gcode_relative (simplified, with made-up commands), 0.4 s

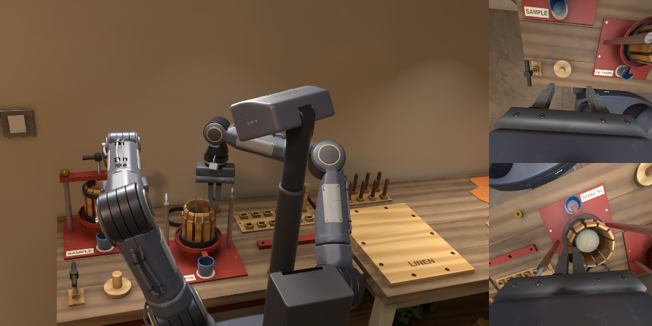R 428 23 180, -11 3 -99, 26 97 0, 7. L 331 285 212, 0 0 -100, -1 -100 0, 62. Base. Camera -809 387 988, 83 -30 -46, -31 -95 7

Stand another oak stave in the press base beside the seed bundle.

T1 G91 G1 X4.1 Y-0.7 Z-2.3 A-0.1 B-0.3 C0.0 S0.0
